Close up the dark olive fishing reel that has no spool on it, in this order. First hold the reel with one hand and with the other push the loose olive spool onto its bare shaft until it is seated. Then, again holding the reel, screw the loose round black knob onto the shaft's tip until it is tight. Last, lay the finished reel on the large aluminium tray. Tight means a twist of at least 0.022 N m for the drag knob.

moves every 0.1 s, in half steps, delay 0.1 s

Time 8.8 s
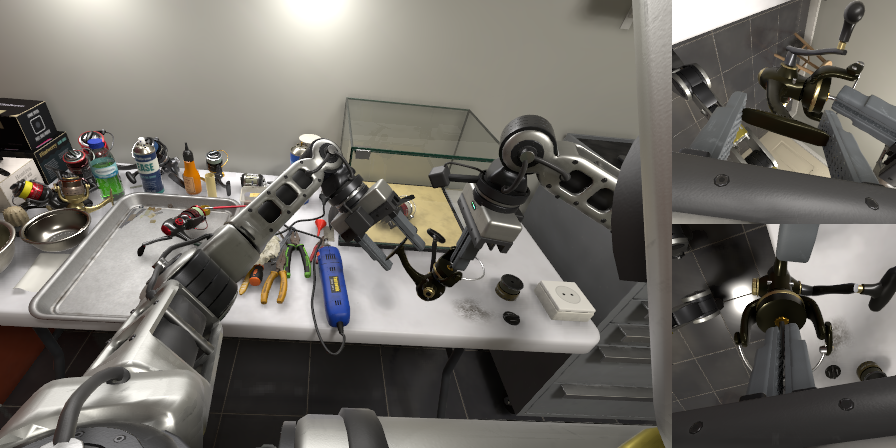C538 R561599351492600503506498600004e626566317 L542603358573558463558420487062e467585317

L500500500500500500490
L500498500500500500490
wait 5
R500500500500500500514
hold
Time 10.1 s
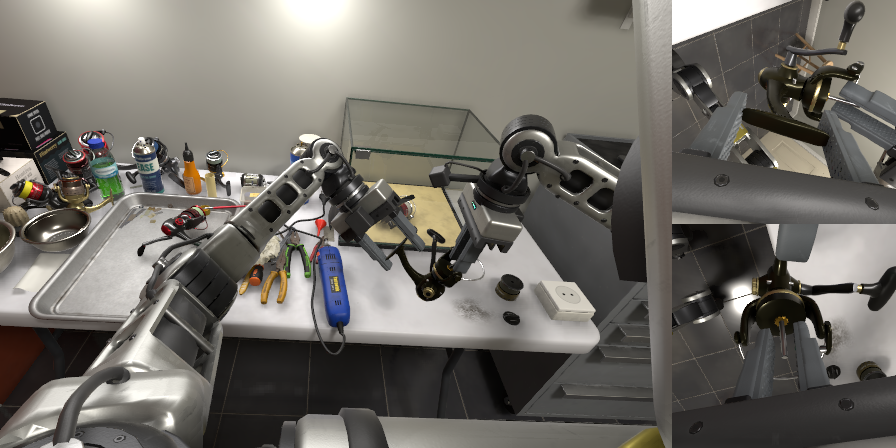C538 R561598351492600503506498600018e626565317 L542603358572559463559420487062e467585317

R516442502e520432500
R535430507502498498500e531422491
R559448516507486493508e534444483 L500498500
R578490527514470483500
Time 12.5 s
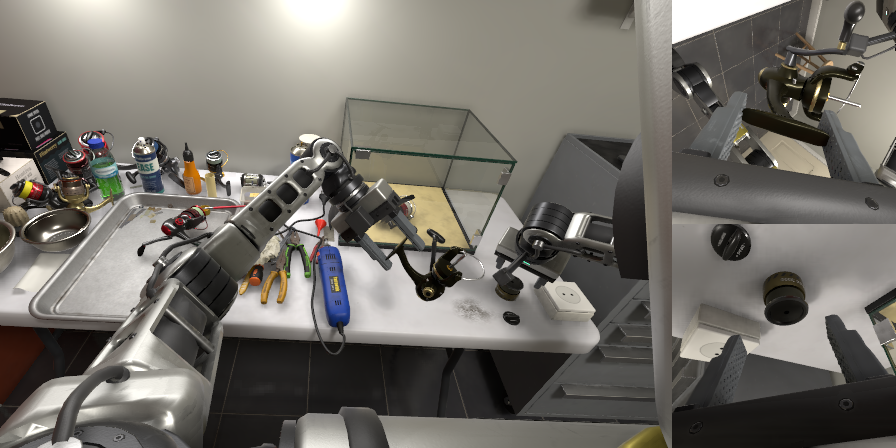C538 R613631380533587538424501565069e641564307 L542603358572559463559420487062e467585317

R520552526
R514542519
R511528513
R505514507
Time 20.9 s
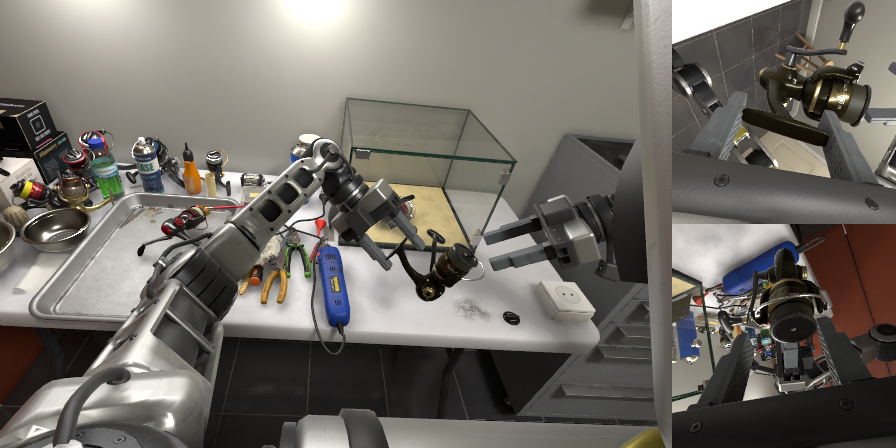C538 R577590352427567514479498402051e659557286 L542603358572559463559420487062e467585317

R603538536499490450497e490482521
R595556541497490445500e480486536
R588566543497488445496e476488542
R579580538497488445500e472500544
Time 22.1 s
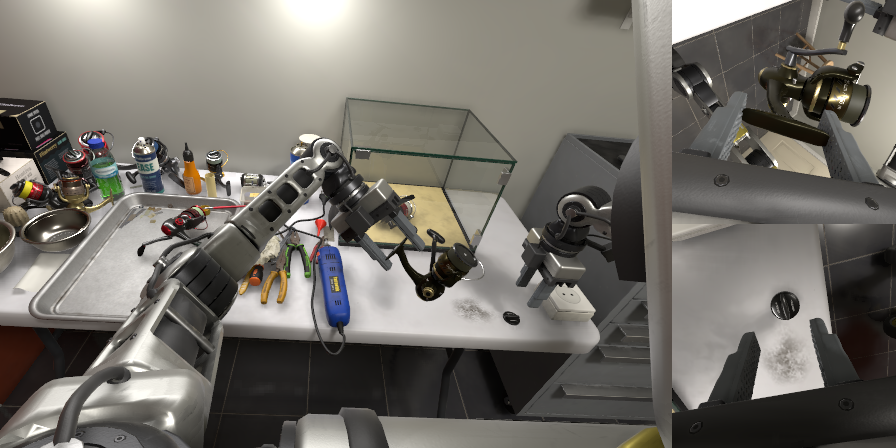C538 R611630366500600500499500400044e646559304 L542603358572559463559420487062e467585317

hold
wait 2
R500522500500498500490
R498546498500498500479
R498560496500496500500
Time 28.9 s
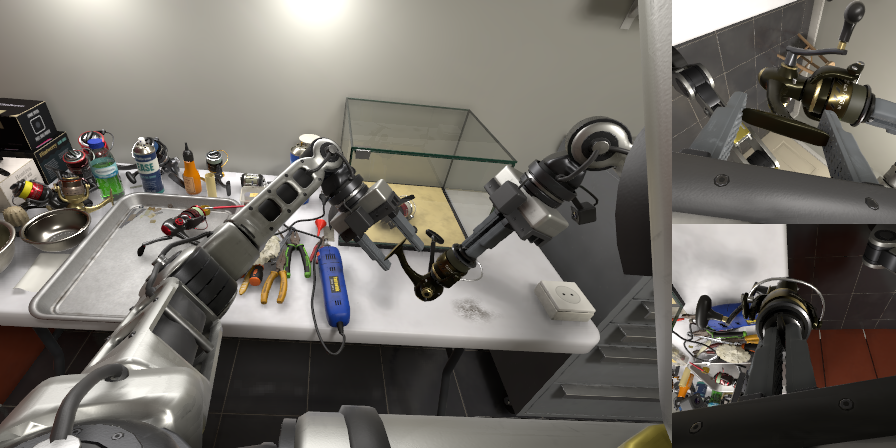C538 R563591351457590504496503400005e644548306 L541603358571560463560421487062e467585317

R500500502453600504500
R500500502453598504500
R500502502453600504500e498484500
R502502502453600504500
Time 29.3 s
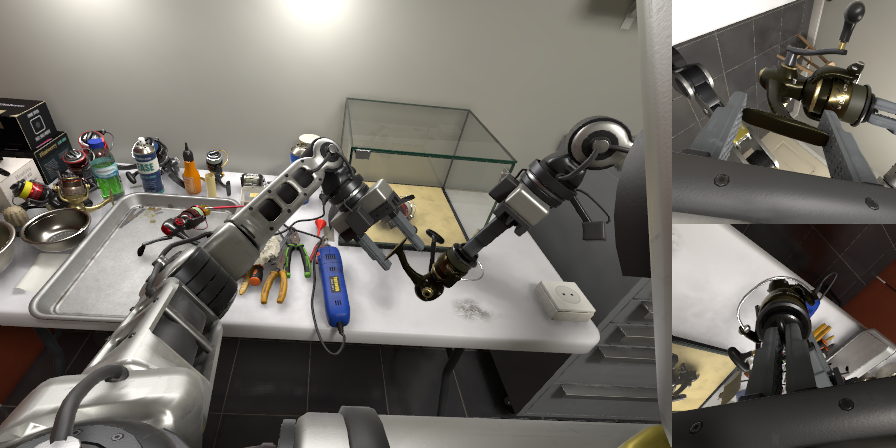C538 R563591352457590504430470435005e644545306 L541603358572559463559421487062e467585317

R502500502453600504500
R502500500453600504500
R502502500453598504500
R502502500455598504500
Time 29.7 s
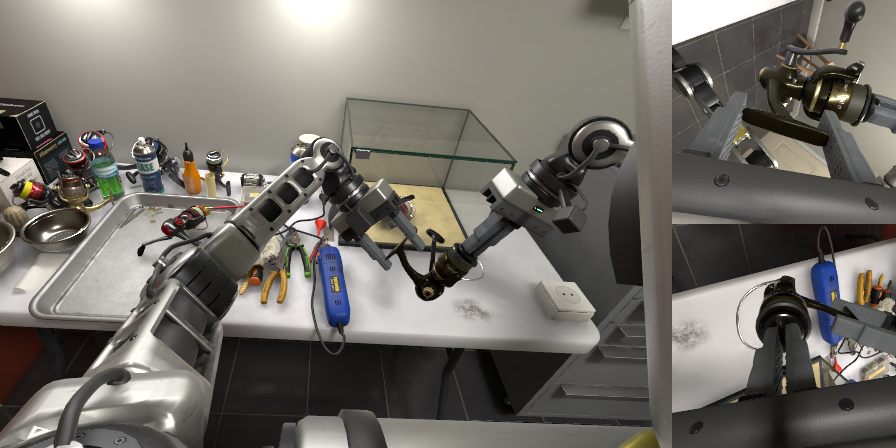C538 R564591352457590504410457502005e644544306 L542603358572559463559421487062e467585317

R502500500455600504500e502484496
R502500498453600504500
R500500498453598504500
R500500498453598504500
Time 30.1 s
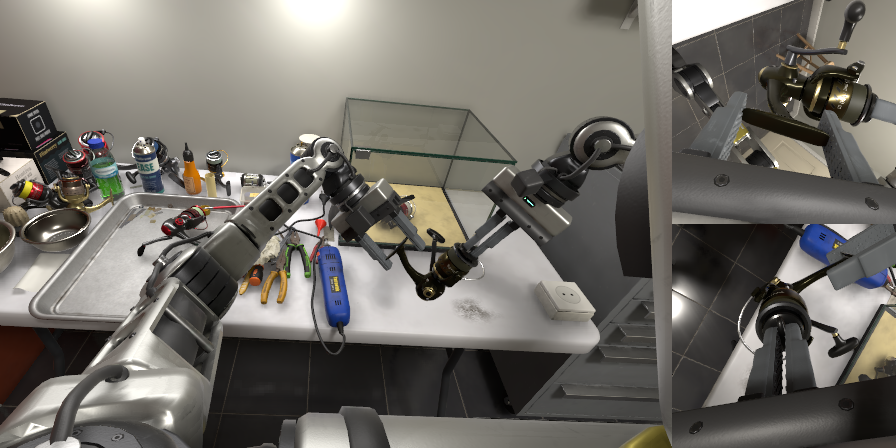C538 R564591352458591504449472581005e644541305 L542603358572559463559420487062e467585317

R500498498453600506500e498480496
R500498498455596506500
R500496498461582504500
R500496498470564503500
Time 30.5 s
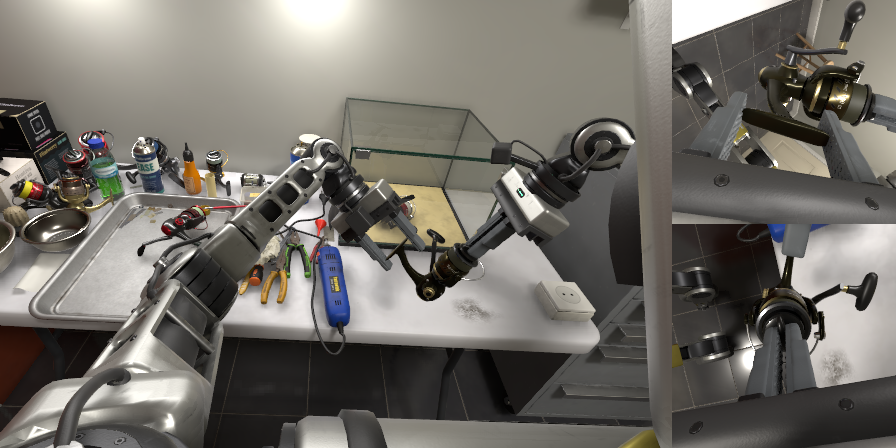C538 R564591351457590504509499600005e644538304 L542603358572559463559420487062e467585317

R500498498484536502500
hold
hold
R502500500500500500540
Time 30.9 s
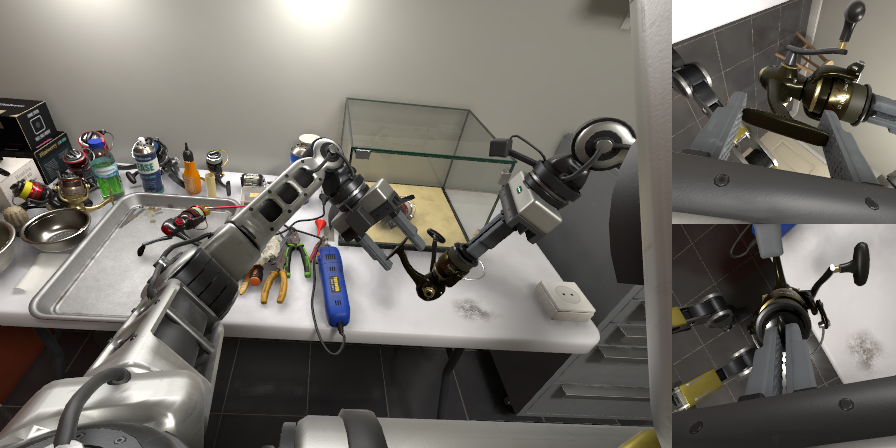C538 R564590351457590505531510594005e644536304 L542603358572559463559420487062e467585317

R502500500500500500540
R500498500500500500540
R500498500500500500512
R500500500502496500500
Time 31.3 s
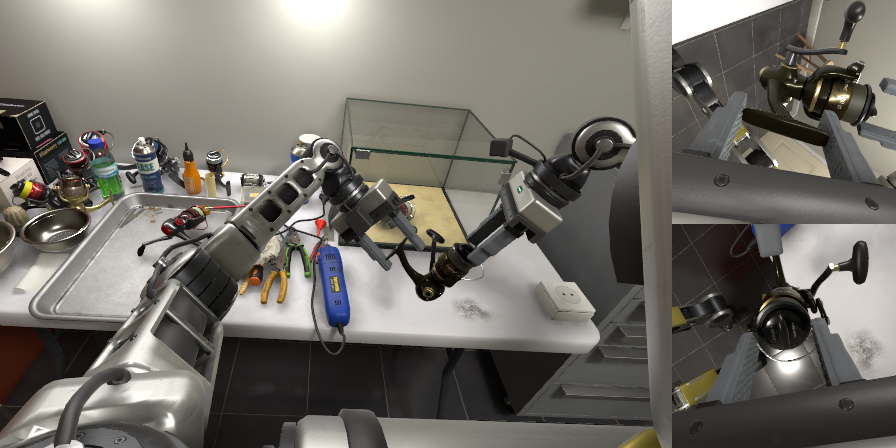C538 R564590351458590505532510594050e644536304 L542603358572559463559420488062e467585317

R500500500512474499500
R500500500522450498500
R500500502534426497500
R500500502543410496500
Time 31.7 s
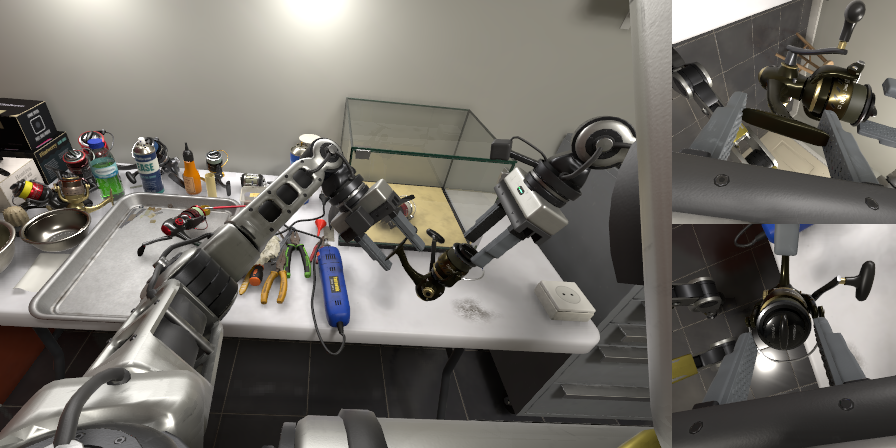C538 R564590351457590504505498600050e644537304 L542603358572559463559420487062e467585317

R500498500547404496500
R500498500547402496500e500508502
R500498500547400494500
R498498500547400494500
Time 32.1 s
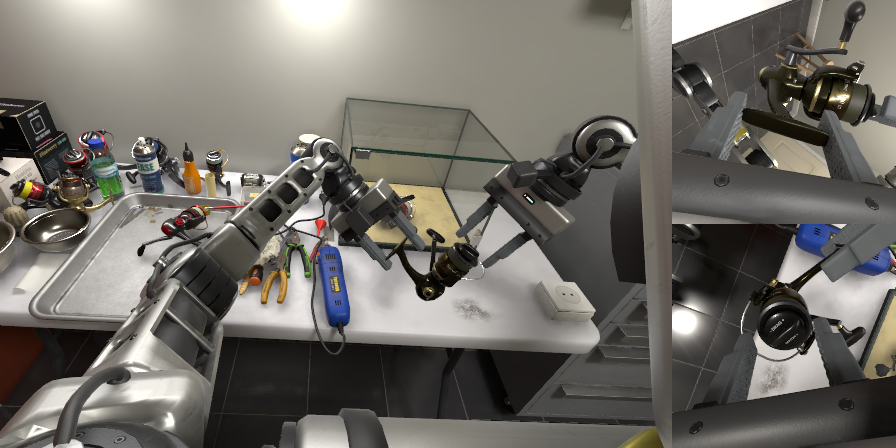C538 R564590352458590504431465564050e645541305 L542603358572559463559420487062e467585317

R498500500547402496500
R500500500547402496500
R500500500547402496500
R500498498547402496500e500504500
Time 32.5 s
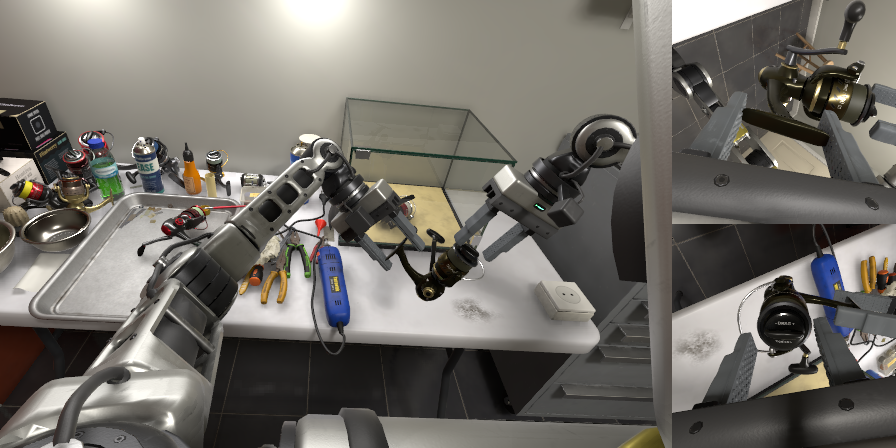C538 R564590352458590504410459486050e645544305 L542603358572559463559420487062e467585317

R500500498547402496500
R500498500547400496500
R500500500547400496500
R500500500547402496500
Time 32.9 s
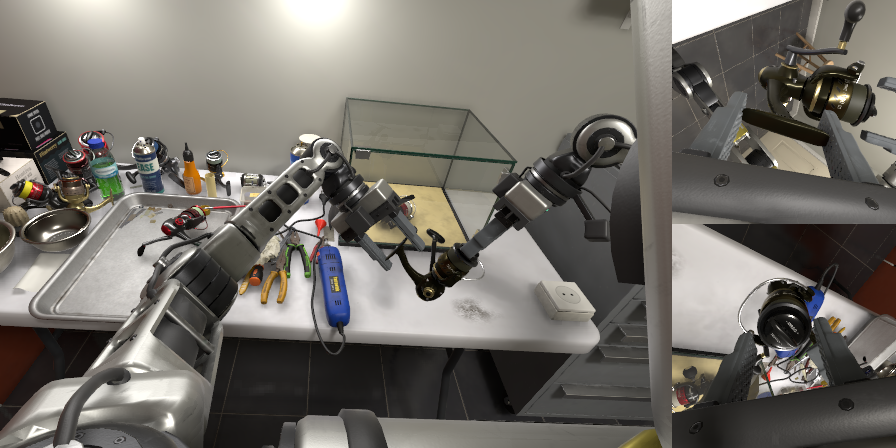C538 R564590351457590504440475424050e645545305 L542603358572559463559420487062e467585317

R500500498547402494500
R500500500547402494500e498502502
R498500500547400496500
R498500500547400496500
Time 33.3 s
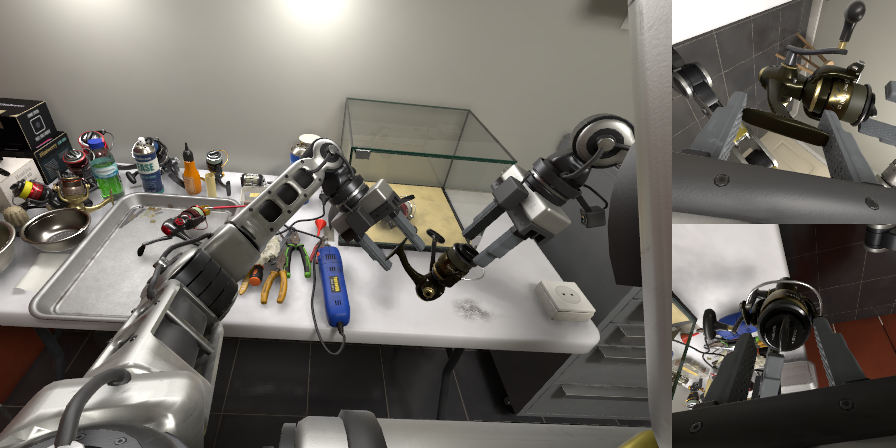C538 R564590351458590504519514403050e645548306 L542603358572559463559420487062e467585317

R500502500547402496500
R500500500547402496500
R500500500547402496500
R500500500547402494500e500504502
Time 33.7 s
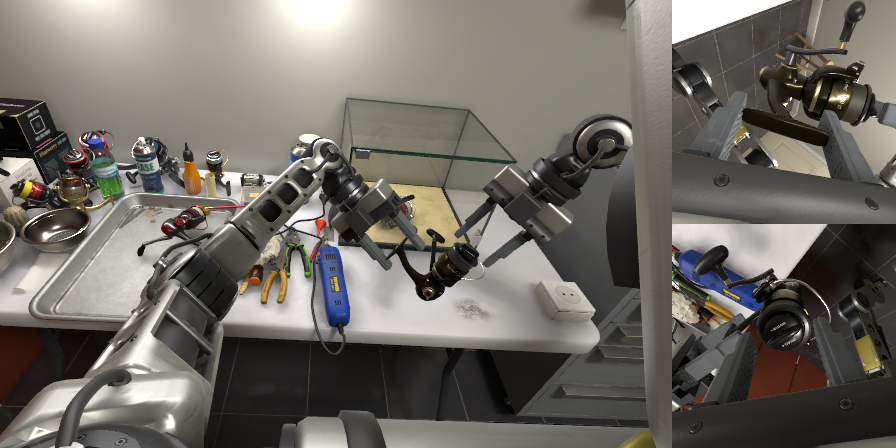C538 R564590351457590505578540451050e645551306 L542603358572559463559420487062e467585317

R500502500547402494500
R498502500547400496500
R498502500547400496500
R500500500545404496500e498502502
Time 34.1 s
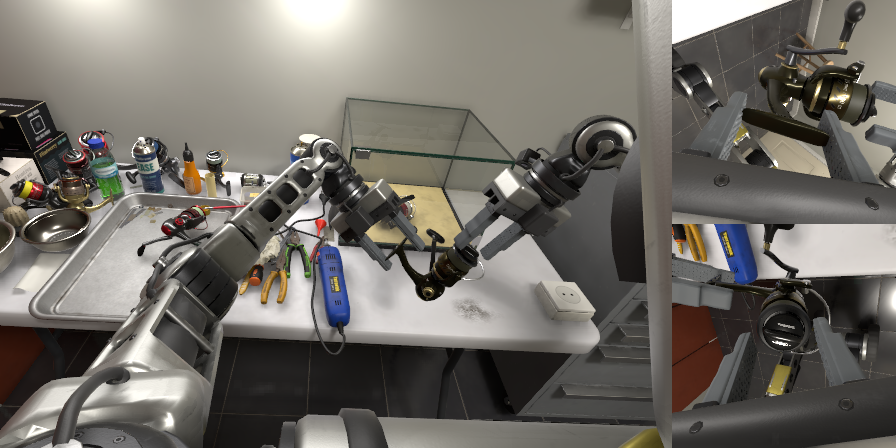C538 R564590352457590505586539532050e644553306 L542603358572559463559420487062e467585317

R500500498539418496500
R500500500530438497500
R500502500516466498500
R500500500506488499500
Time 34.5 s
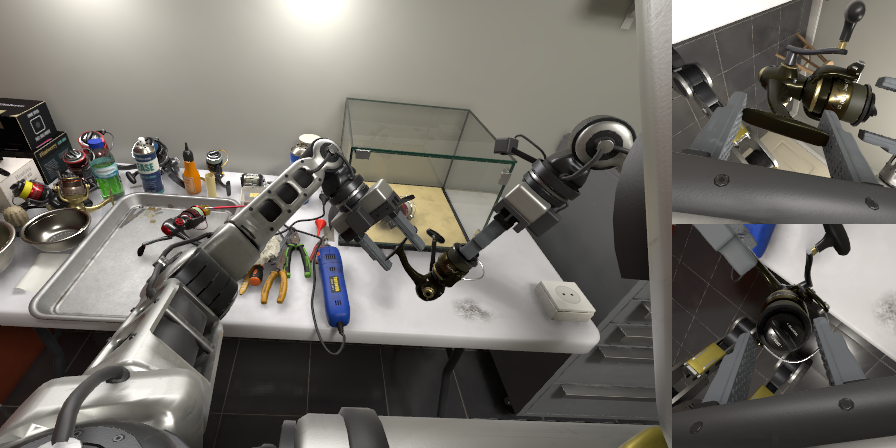C538 R564590351457590504562526574050e644553306 L542603358572559463559420487062e467585317

hold
hold
R500500500500502500460
R500500500500500500460
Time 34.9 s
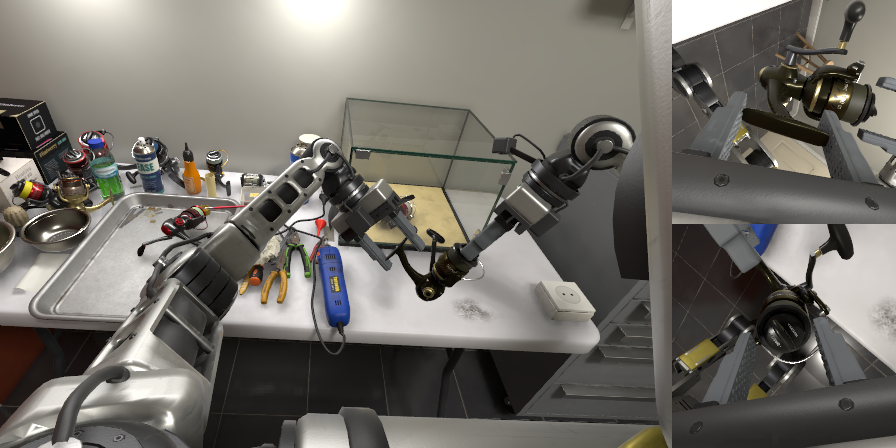C538 R564590351458590505561525575033e644553306 L542603358572559463559420487062e467585317

R500500500500500500475
hold
R500500500498504502500
R500500500488526501500
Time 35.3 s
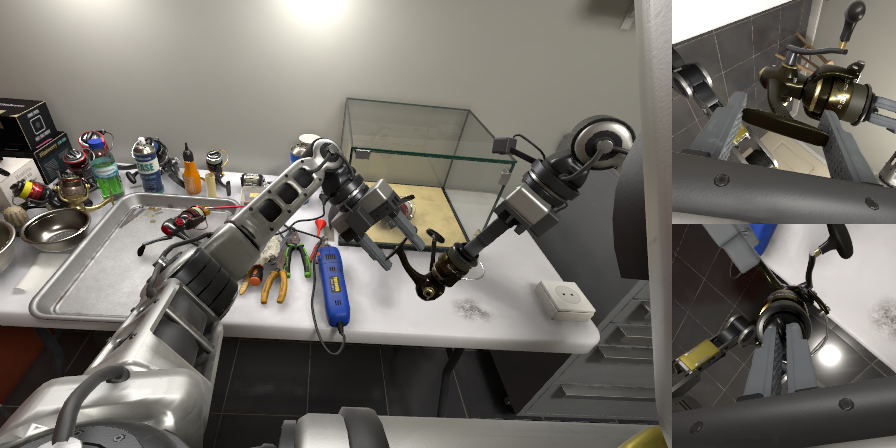C538 R564590351457590505562525575007e644553306 L542603358572559463559420487062e467585317

R500500500476550502500
R500500500466574503500
R500500500457590504500
R500500500453596506500e502486500
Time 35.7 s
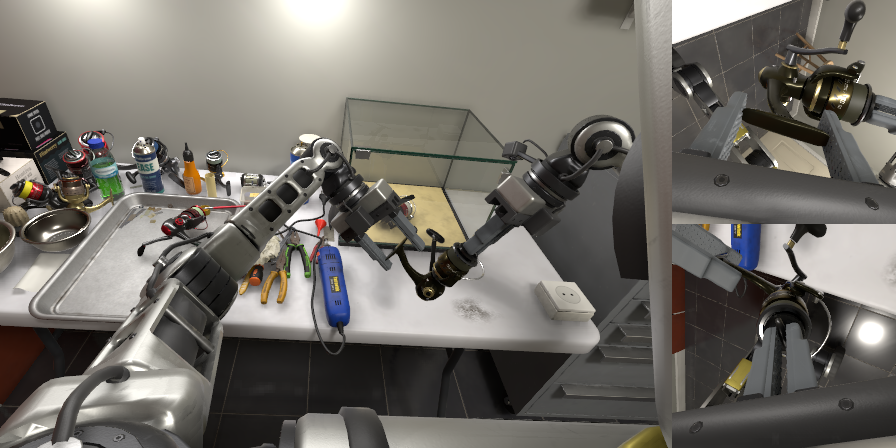C538 R564590351458590505588540526007e644553306 L542603358572559463559420488062e467585317

R500500500453598506500
R500498500453600504500
R500500500453600504500
R500500500453598504500
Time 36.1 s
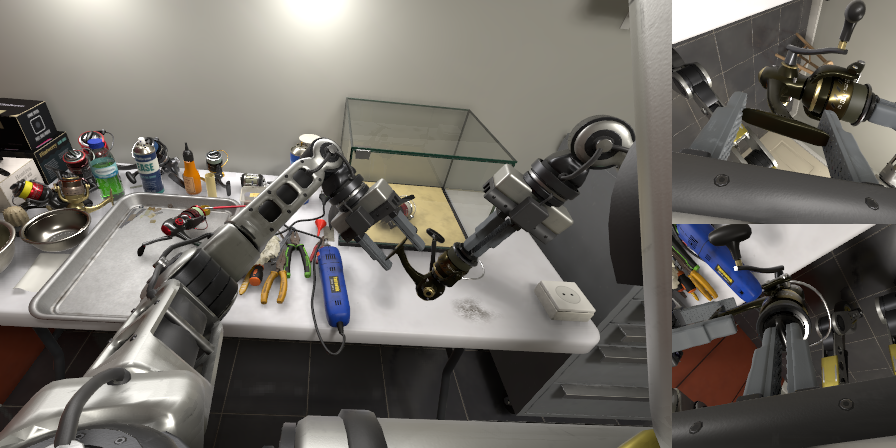C538 R564590352457590504575538446007e644550306 L542603358572559463559420488062e467585317

R500500500453598504500
R500500500453600504500
R500500500453600504500e504488496
R500500498455598504500
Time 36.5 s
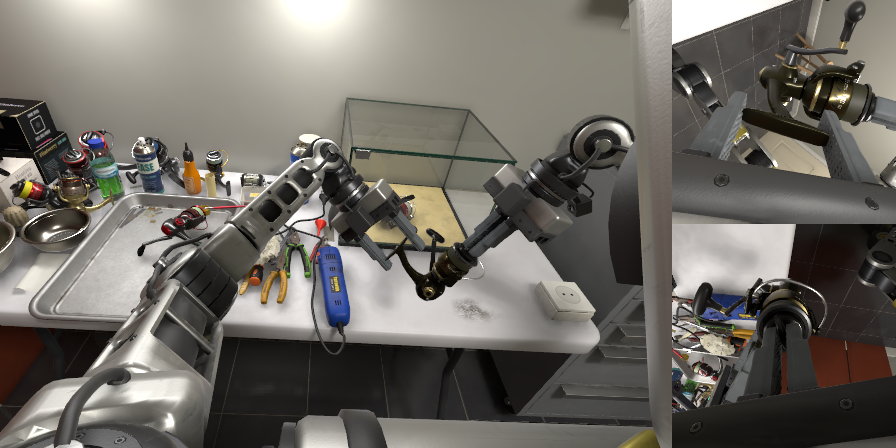C538 R564590352458590504513511401007e644548306 L542603358572559463559420488062e467585317

R500500498455598504500
R500502500453598506500
R500500502453600506500e500484498
R500498500453600504500
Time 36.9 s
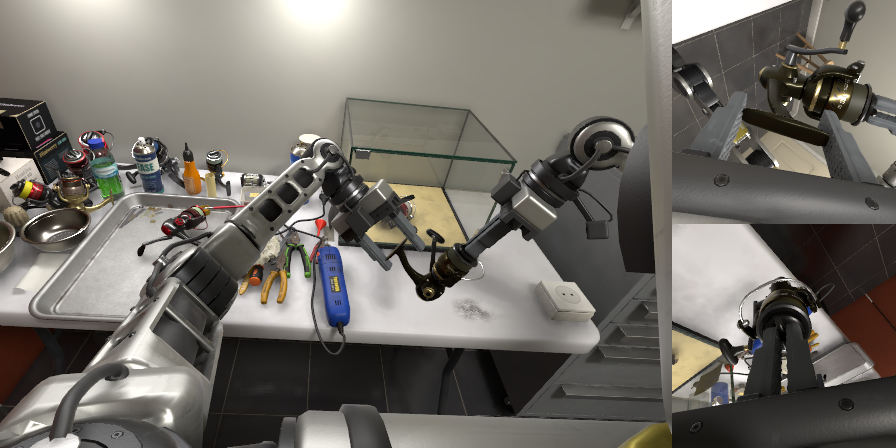C538 R564591352457590504451481415007e645547306 L542603358572559463559420488062e467584317

R500498500453598504500
R500500500453598504500
R500500500453598504500
R500500500453598504500
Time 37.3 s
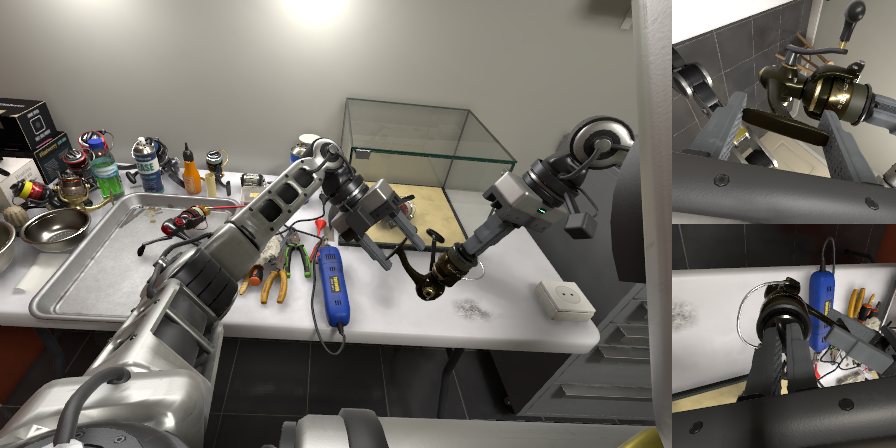C538 R564590352458590504410458492007e644544305 L542603358572559463559420488062e467585317

R500500498453600504500
R500500498453600504500e500484498
R500500500453598504500
R500500500453598504500
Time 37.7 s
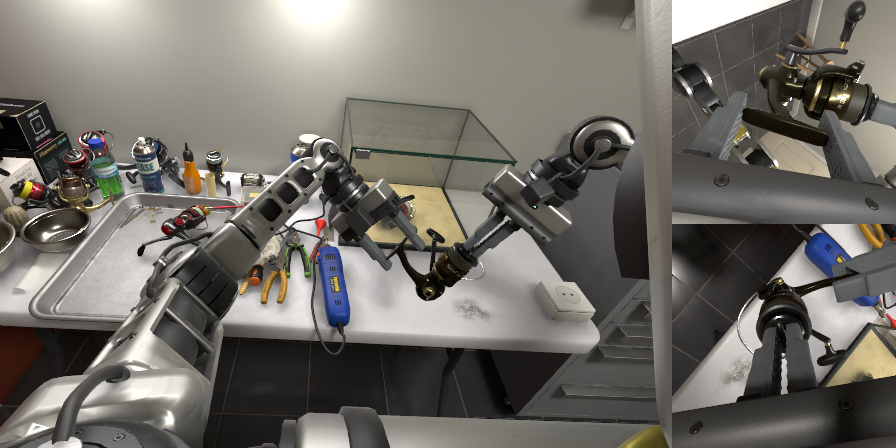C538 R564590351458590504435466568007e644541305 L542603358572559463559420487062e467584317

R500500500453600504500
R500500500453598504500e498484498
R500500500455596504500
R500498500461582504500
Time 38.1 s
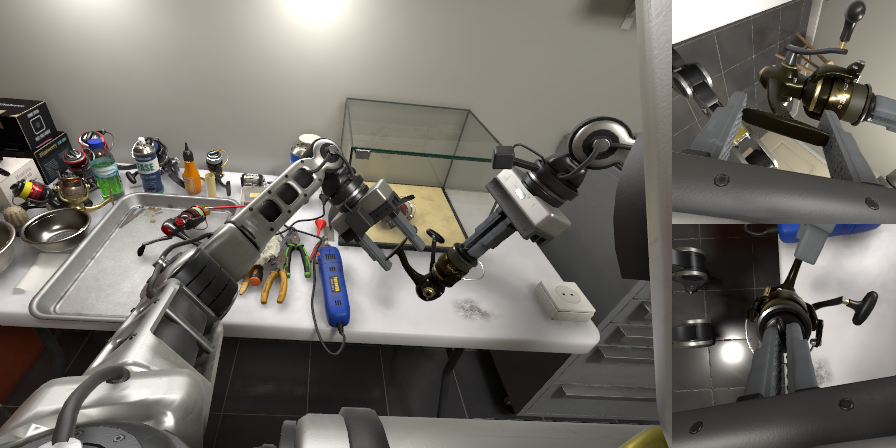C538 R564591352458591504502496600007e644538305 L542603358572559463559420488062e467585317

R500498500472564503500
R500500500484536500500
hold
hold
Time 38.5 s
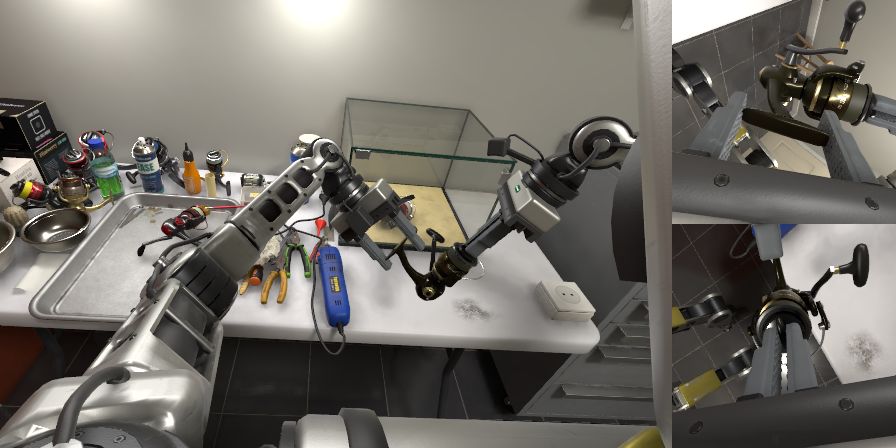C538 R564590352458591504532510594007e644537305 L542603358572559463559420487062e467585317

hold
R500500500500500500540
R500500500500500500540
R500500500500500500526
